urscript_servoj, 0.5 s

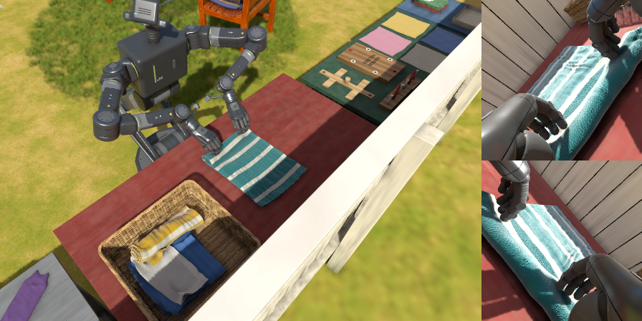R joints 107 42 -110 122 32 -60 80, 527 -96 816, 25 0 -97, 91 34 23, 44, tips 15 17 125, 21 76 125, 4 76 125, -12 77 122, -28 79 109. L joints 106 39 -110 122 32 -62 82, 522 79 815, 25 0 -97, -91 35 -23, 44, tips 15 -17 124, 21 -76 125, 4 -76 125, -13 -76 122, -27 -78 109. Torso joints 175. Base. Camera 1262 -702 1951, -41 45 -79, 72 69 2
servoj([1.8602, 0.7303, -1.9200, 2.1273, 0.5646, -1.0533, 1.4029]) # right
rq_move(137) # right
set_thumb([0.015, 0.017, 0.125]) # right
set_index([0.021, 0.076, 0.125]) # right
set_middle([0.004, 0.076, 0.125]) # right
set_ring([-0.012, 0.077, 0.122]) # right
set_little([-0.028, 0.079, 0.109]) # right
servoj([1.8543, 0.6827, -1.9163, 2.1318, 0.5539, -1.0908, 1.4349]) # left
rq_move(138) # left
set_thumb([0.015, -0.017, 0.124]) # left
set_index([0.021, -0.076, 0.125]) # left
set_middle([0.004, -0.076, 0.125]) # left
set_ring([-0.013, -0.076, 0.122]) # left
set_little([-0.027, -0.078, 0.109]) # left
set_torso([0.175])
set_base([0.000, 0.000, 0.0000])

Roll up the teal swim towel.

servoj([1.8183, 0.7282, -1.9269, 2.1185, 0.5047, -1.0508, 1.4217]) # right
set_thumb([0.015, 0.017, 0.124]) # right
set_index([0.021, 0.077, 0.125]) # right
set_middle([0.004, 0.077, 0.125]) # right
set_ring([-0.012, 0.077, 0.121]) # right
set_little([-0.028, 0.078, 0.110]) # right
servoj([1.8141, 0.6808, -1.9236, 2.1205, 0.5035, -1.0857, 1.4502]) # left
set_middle([0.004, -0.077, 0.125]) # left
set_little([-0.027, -0.079, 0.109]) # left
